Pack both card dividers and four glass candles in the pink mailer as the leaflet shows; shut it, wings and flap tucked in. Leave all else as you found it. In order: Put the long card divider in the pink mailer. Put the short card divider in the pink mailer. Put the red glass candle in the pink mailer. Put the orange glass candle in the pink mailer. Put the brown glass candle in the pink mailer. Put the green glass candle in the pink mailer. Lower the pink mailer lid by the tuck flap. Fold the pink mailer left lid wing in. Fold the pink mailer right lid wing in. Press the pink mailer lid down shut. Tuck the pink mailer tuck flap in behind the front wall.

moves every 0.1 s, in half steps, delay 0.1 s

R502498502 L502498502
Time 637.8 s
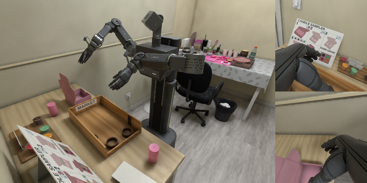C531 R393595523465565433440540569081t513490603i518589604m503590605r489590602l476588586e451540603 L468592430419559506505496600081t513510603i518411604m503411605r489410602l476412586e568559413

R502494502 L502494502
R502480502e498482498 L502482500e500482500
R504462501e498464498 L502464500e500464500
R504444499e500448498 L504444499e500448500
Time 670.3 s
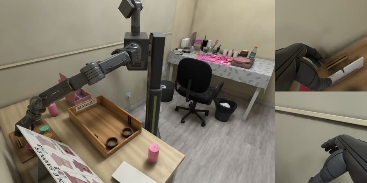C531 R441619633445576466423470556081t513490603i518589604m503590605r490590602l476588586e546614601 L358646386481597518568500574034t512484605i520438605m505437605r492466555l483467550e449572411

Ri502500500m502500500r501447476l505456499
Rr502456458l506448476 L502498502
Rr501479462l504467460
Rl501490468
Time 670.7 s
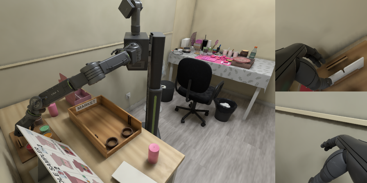C531 R441619633445576466423470556081t513490603i520589604m505590605r491534570l482535574e546614601 L358645386481597518568500574034t512484605i520438605m505437605r492466555l483467550e449572411

hold
Rr500500498
R490496490497494503500t500505501i500492501m500494500r500500496l500500498 L502512502t500494500i500505500m500505500e489502507
R469492472487484507500t500511501i500486501m500489500 L502536502
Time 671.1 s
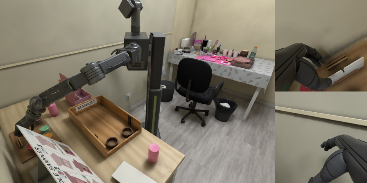C531 R441619633445576465423470556081t513490603i520588604m505589605r491533558l482533551e546614601 L358646386481597518568500574033t512484605i520438605m505437605r492466555l483467550e449572411

R443486447478472513500t500511501i500487500m500488500r500500498 L503552503t500495500i500505500m500505500
R417480422469460519500t500512500i500489500m500488500 L502556502500500498500t500495500i500505500m500505500
R404472403464452524500t500512500i500488500m500488500 L500542502t500496500i500505500m500505500
R401466389463448525500t500512500i500489500m500488500 L502526500t500496500i500505500m500505500
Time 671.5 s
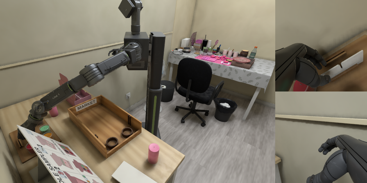C531 R431616624446567448417470547056t513504605i520571605m505574605r491533556l482533550e540616606 L358653386481597518568500574019t513476605i520445605m505444605r492466555l483467550e447575413

R403462380463446525500t500510500i500495500m500495500 L500512502t500495500i500505500m500505500
R410458375464446524500t500504500i500497500m500495500 Lt500495500i500505500m500505500
R413456370465446526500t500503500i500499500 Lt500495500i500505500m500505500
R419454367467448526500i500498500 L502500502t500495500i499505500m500506500
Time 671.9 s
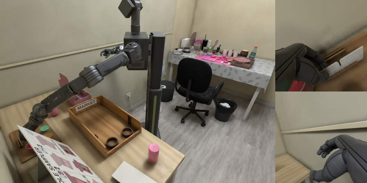C531 R417611607456549425411466530038t513514605i520563605m505566605r491533556l482533550e525623614 L358656386481597518568500574009t513472605i520450605m505450606r492466555l483467550e445578415

R422450364468450524500t500505499i500497499m500497499r500500498l501500498 Lt500495500i499505500m500506500
R426448363470450523500t500501500i500499500m500499500r500501500l501500500 L502502502t500494500i500505500m500505500
R429446360470452523500i500501500 Lt500495498i500502499m500501498
R433446359472452523500r500500501l500500501 Lt501493497m500502498r500500498l500500498
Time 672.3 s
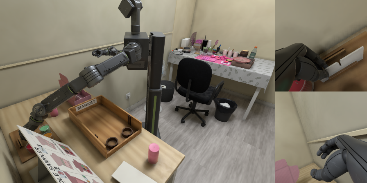C531 R405603584475529408410458511031t513518604i520561605m505562605r491534555l482533549e504630615 L358656386481597517568500574000t513468606i520455606m505455606r492466555l483467550e445578415

R435446357472454521500 Lm500502498
R434444355474454520500 L502502500i499502499r500500497l500500498
R436442354476456520500 L504494501t500495498i499503499l500500498
R436440352478456519500 L504478501
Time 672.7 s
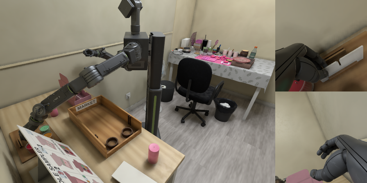C531 R393593559501510401416447494034t513516605i520562605m505562605r491534556l482533550e481635608 L358656386481597517568500574000t513467604i520454605m505455605r492466553l482467548e445578415

R438440352479458517500 L503454503500502502500r499500498l500499498
R438438352479458517500e361458421 L502428508501504504500
R440438352481460515500e361436439 L502404526502510510500
R436438354481462515500e361418445 L501386551504518520500r500499499
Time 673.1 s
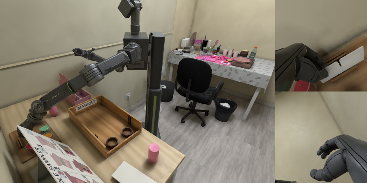C531 R383584535525499403424437481034t513516605i520562605m505562605r491534556l482533550e458632594 L357649387480596518568500573000t513467604i520455605m505455605r491466551l482466545e448574412

R439444366484466512500e374412432 L501378576506526527500
R445452385488472509500 L501378596507530533500
R462462414491480506500 L506384609508532535500
R480476447495488503500 L509390621510532537500
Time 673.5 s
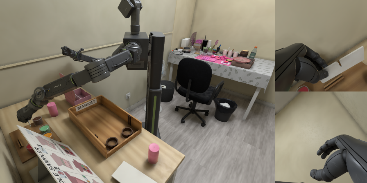C531 R374576517542494409433431474034t513516605i520562605m505562605r491534556l482533550e437619584 L357633396471593522576507565000t513467604i520455605m505455605r492465550l482466545e457566405

L515398630510530537500
L518406635510530537500
L523414638511530539500
L525420640511528539500
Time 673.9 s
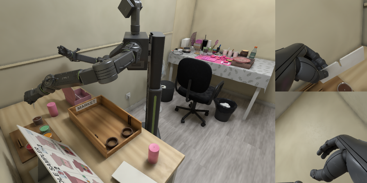C531 R371573510547492412435429472034t513516605i520562605m505562605r491534556l482533550e432614578 L358615418457584533583522551000t513467604i520455605m505455605r492465550l482466545e467564401

L532424640511528539500e523512493
L536426642511526539500e518512496
L540428643511526541500
L544428642511524541500
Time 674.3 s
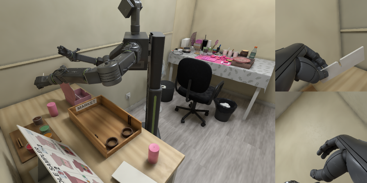C531 R371573510547492412435429472034t513516605i520562605m505562605r491534556l482533550e432614578 L363602440446572544583537541000t513467604i520455605m505455605r492465550l482466545e472566399

L548428639509524541500
L553426636509522541500
L557422633510522543500
L562418628510520543500
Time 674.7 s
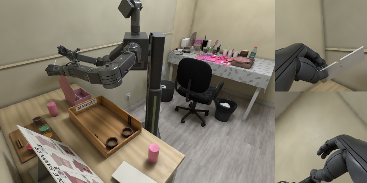C531 R371573510547492412435430472034t513516605i520562605m505562605r491534556l482533550e432615578 L370591462438557554578554533000t513467604i520455605m505455605r492465550l482466545e473569399

L561420615509518541500e475508508
L557428598508516535500e474506510
L545444572506512527500
L528466543
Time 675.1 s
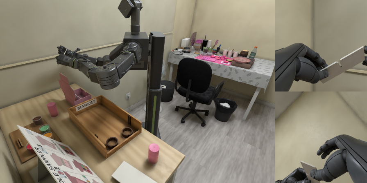C531 R371573510547492412435430472034t513516605i520562605m505562605r491534556l482533550e432614578 L378578479433540562568568529000t513467604i520455605m505455605r492465550l482466545e470571400

L515484519502504508500
hold
hold
L503498503
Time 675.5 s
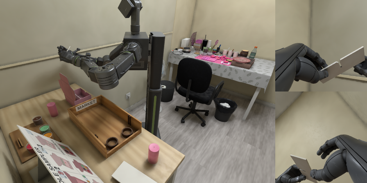C531 R371573510547492412435430472034t513516605i520562605m505562605r491534556l482533550e432614578 L381575483432536564565571528000t513467604i520455605m505455605r492465550l482466545e468571401

hold
hold
R503498503
R505496505 L503498503
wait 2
Lt502495499
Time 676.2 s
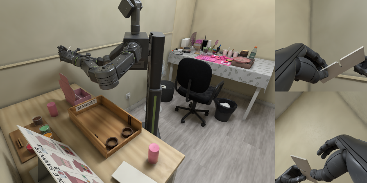C531 R372573510547492412435430472034t513516605i520562605m505562605r491534556l482533550e432615578 L381575483432536564565571528000t513467604i520455605m505455605r492465550l482466545e468572401

hold
hold
R509500494499504496500t500505500i500496500m500495500
R515502484496506493500
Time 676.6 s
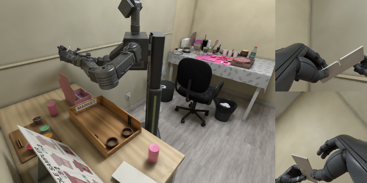C531 R372573510546492412435430472033t513516605i520562605m505562605r491534556l482533550e432615578 L381575483432536564565571528000t513467605i520455605m505455605r492465550l482466545e468572401

R524502472496508491500t500505500i500496500m500495500 L503498503
R529502463496508491500t500505500i500496500m500495500
R526498461t500504500i500496500m500495500
R521496467t500504500i500496500m500495500
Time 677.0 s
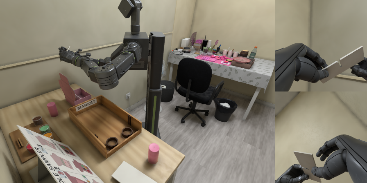C531 R375573505542488410430432476020t513523605i520556605m505555605r491534556l482533550e436618576 L381575483432536564565571528000t513467605i520455605m505455605r492465550l482466545e468572401

R515496476t500505500i500496500m500495500
Ri500496500m500495500
Rt500505500i500495500m500495500
R504498499t500505500i500495500m500495500
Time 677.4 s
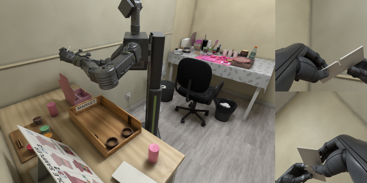C531 R376573501542488410430433477011t513528605i520552605m505550605r491534556l482533550e437620574 L381575483432536564565571528000t513467605i520455605m505455605r492465550l482466545e468572401

Rt500505500i500495500m500494500 Lt500495498
Rt500505500i500495500m500495500
R504498501t499500500i500495500m500499500
Rt500504499i500499500m500497499
